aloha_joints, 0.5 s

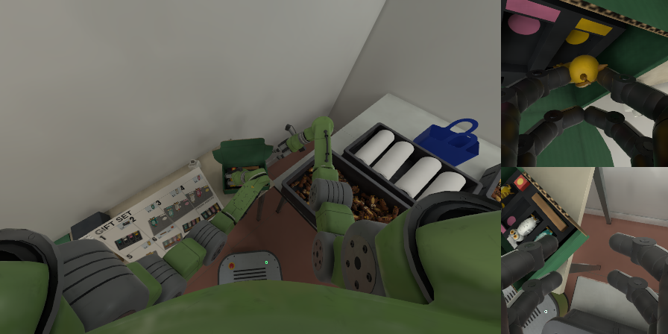R joints 16 8 54 29 69 -106 62, 614 -202 965, 22 53 -82, 74 -64 -21, 42, tips 18 -29 147, 18 29 147, -18 29 147, -18 -29 147. L joints -38 1 35 46 -16 -95 11, 543 57 867, 49 50 -71, -51 83 23, 19, tips 18 17 146, 18 -18 146, -18 -7 143, -18 7 142. Torso joints 823. Base. Head -5 58. Camera 102 -8 1656, 53 -5 -85, -9 -100 0
[-0.665, 0.021, 0.603, 0.806, -0.284, -1.662, 0.188, 0.15, 0.018, 0.017, 0.146, 0.018, -0.018, 0.146, -0.018, -0.007, 0.143, -0.018, 0.007, 0.142, 0.279, 0.144, 0.950, 0.511, 1.197, -1.858, 1.083, 0.33, 0.018, -0.029, 0.147, 0.018, 0.029, 0.147, -0.018, 0.029, 0.147, -0.018, -0.029, 0.147, 0.823, 0.000, 0.000, 0.000, -0.087, 1.013]

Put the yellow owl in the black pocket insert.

[-0.666, 0.049, 0.564, 0.771, -0.306, -1.620, 0.204, 0.10, 0.018, 0.017, 0.147, 0.018, -0.018, 0.147, -0.018, -0.017, 0.147, -0.018, 0.017, 0.146, 0.279, 0.144, 0.950, 0.511, 1.197, -1.858, 1.084, 0.33, 0.018, -0.029, 0.147, 0.018, 0.029, 0.147, -0.018, 0.029, 0.147, -0.018, -0.029, 0.147, 0.823, 0.000, 0.000, 0.000, -0.088, 1.013]
